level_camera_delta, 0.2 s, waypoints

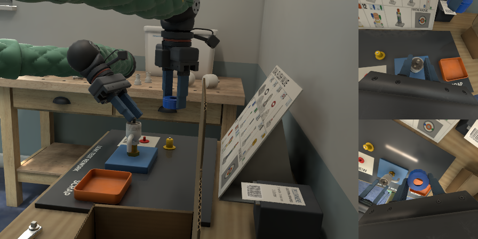R -2 184 839, 0 100 0, 52 0 -85, 50. L -106 254 958, 69 65 -32, -42 0 -91, 30. Base. Camera 396, 1 26 96, 100 -5 0

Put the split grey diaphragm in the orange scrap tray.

R500500501499500500490 L499503500501499501477 B499500500
